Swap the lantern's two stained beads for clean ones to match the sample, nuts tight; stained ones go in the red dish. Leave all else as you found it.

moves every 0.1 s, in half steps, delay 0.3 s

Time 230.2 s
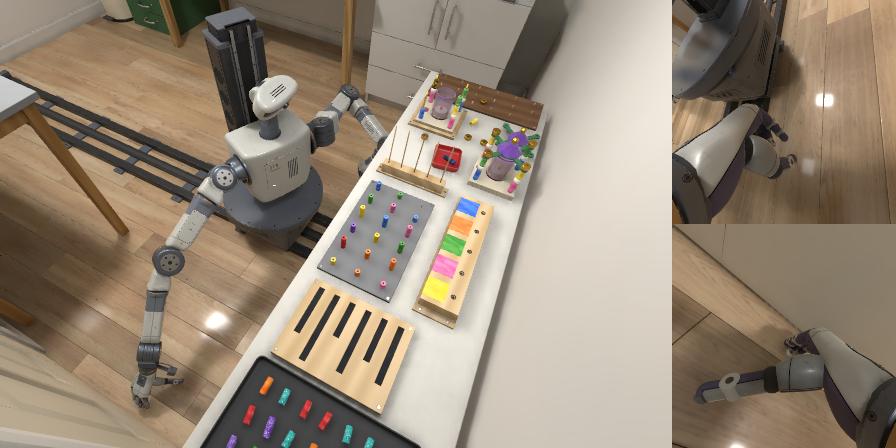C554 R342879326503600508456508411096t592479588i521606624m504606625r487607622l472604602e363782412 L551835563517599502598483511012t515473624i515434625m506457574r490460566l479461559e524767626

R505500509498500501500
R507500512
R508500514497500500500
R510500515
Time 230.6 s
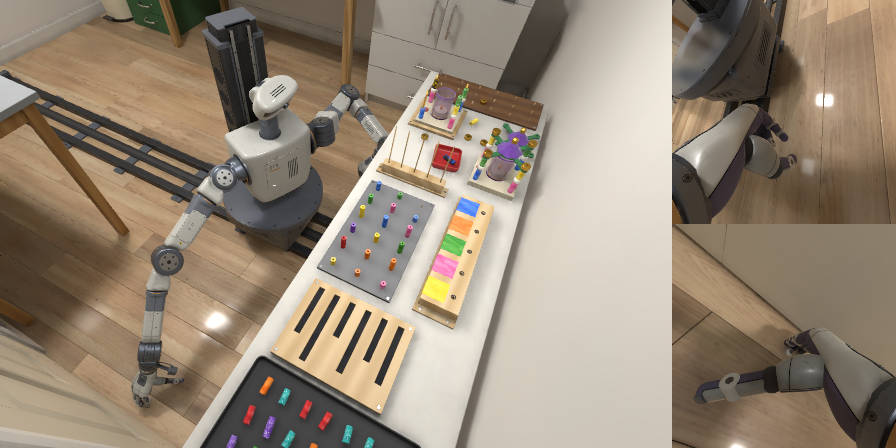C554 R342879327503600507455508411096t592479588i521606624m504606625r487607622l472604602e362780412 L551835563517599502598483511012t515473624i515434625m506457574r490460566l479461559e524767626

R509502518e489476499
R509502518
R509500518498500501500
R510500520
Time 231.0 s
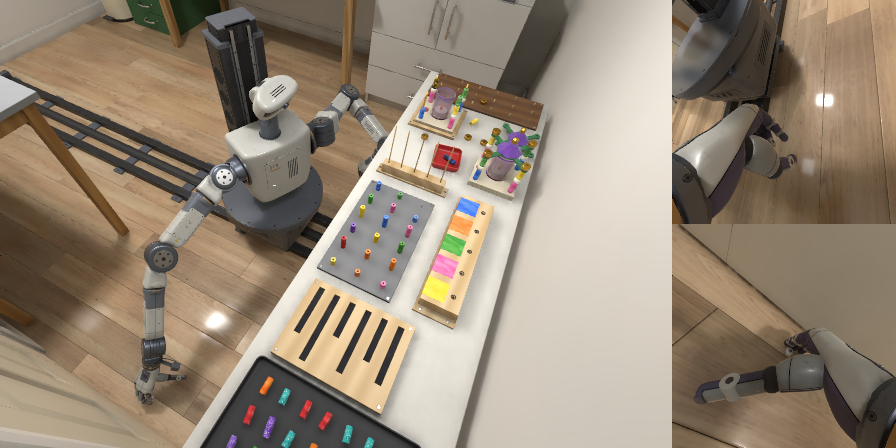C554 R344879330503600506455507411096t592479588i521606624m504606625r487607622l472604602e358775412 L551835563517599502598483511012t515473624i515434625m506457574r490460566l479461559e524767626

R512500519
R509500518
R510500515
R508500514
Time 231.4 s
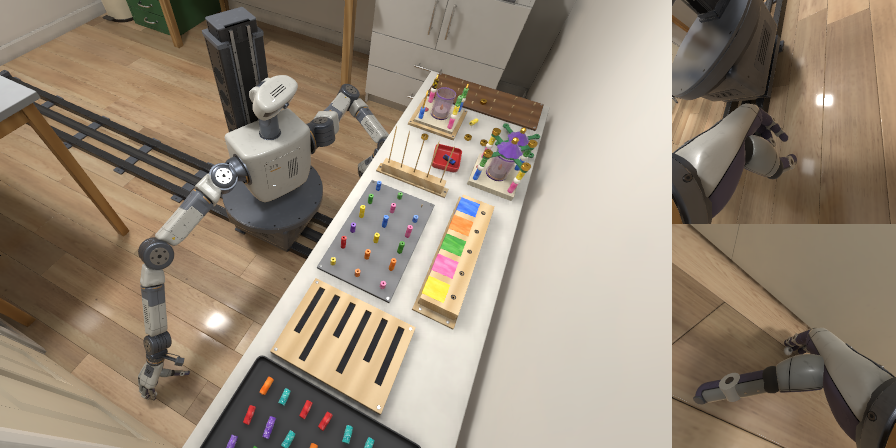C554 R346879334502600505455506411096t592479588i521606624m504606625r487607622l472604602e356772413 L551835563517599502598483511012t515473624i515434625m506457574r490460566l479461559e524767626

R506500511
R503500508
hold
hold
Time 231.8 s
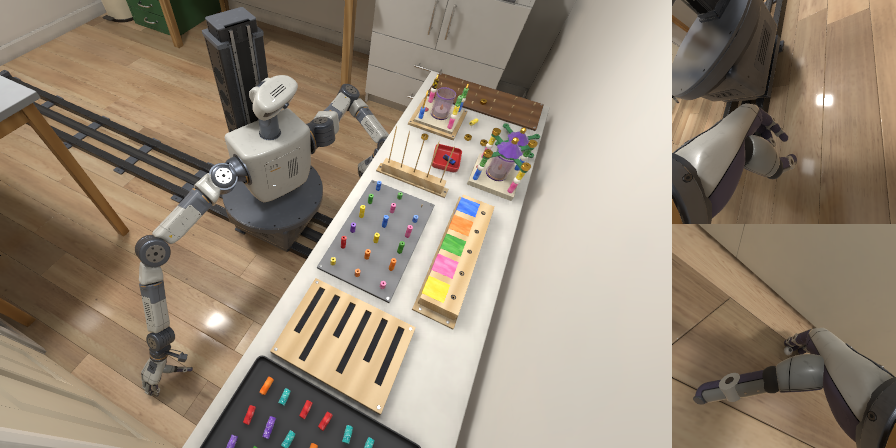C554 R347879337502600505455505411096t592479588i521606624m504606625r487607622l472604602e354770414 L551835563517599502598483511012t515473624i515434625m506457574r490460566l479461559e524767626

R501500502
hold
hold
hold
R498496497499502498500
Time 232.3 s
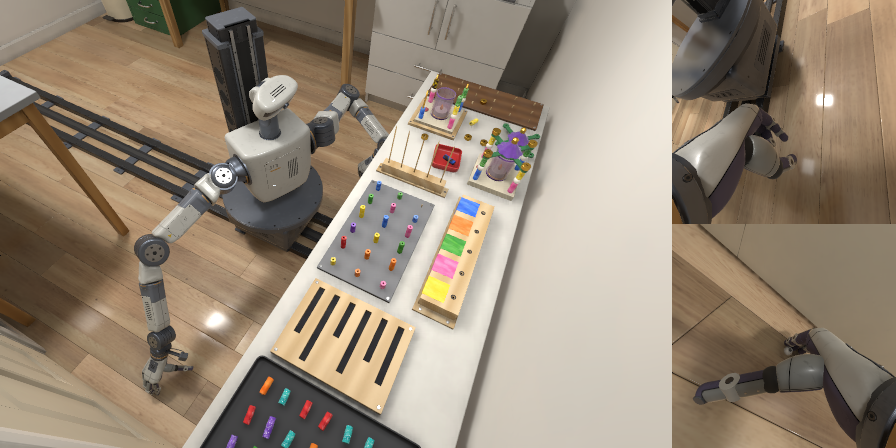C554 R348879338502600505455506411096t592479588i521606624m504606625r487607622l472604602e353769414 L551835563517599502598483511012t515473624i515434625m506457574r490460566l479461559e524767626

R495490494496506498500
R490480487492516493500
R488472484487526487500
R486470485486532485500
